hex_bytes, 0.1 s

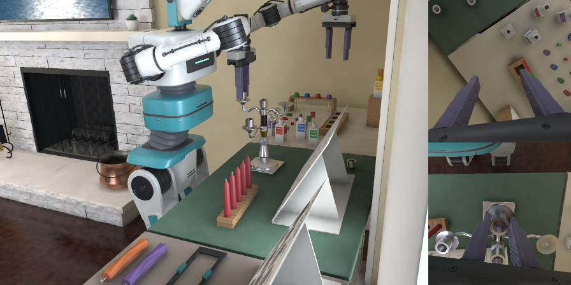R 91 360 1533, 0 100 0, 58 0 82, 28. L 495 266 1732, 0 100 0, -65 0 76, 70. Base. Camera 1426, -2 34 94, 100 5 0

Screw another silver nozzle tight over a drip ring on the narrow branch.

80080280F7FE7FEAA9DE880080080080080080074B800800800
